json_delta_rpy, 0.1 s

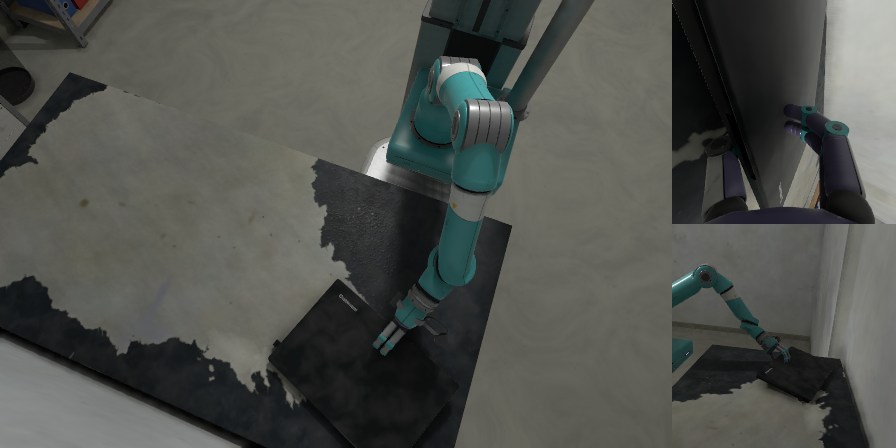R 636 46 47, 77 -30 -56, 53 -20 83, 19, tips 0 -27 124, 10 6 119, -10 6 119. Camera 768 -6 979, -35 -13 -93, -37 93 0

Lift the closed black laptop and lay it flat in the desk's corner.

{"arm": {"position": {"x": -4.2, "y": 1.4, "z": -2.5}, "rotation": {"roll": 1.3, "pitch": 3.4, "yaw": -0.1}, "grip": 0.34, "thumb": {"thumb_x": 0.0, "thumb_y": -6.8, "thumb_z": -0.1}, "index": {"index_x": 0.0, "index_y": 16.0, "index_z": 3.1}, "middle": {"middle_x": 0.0, "middle_y": 16.1, "middle_z": 3.1}}}
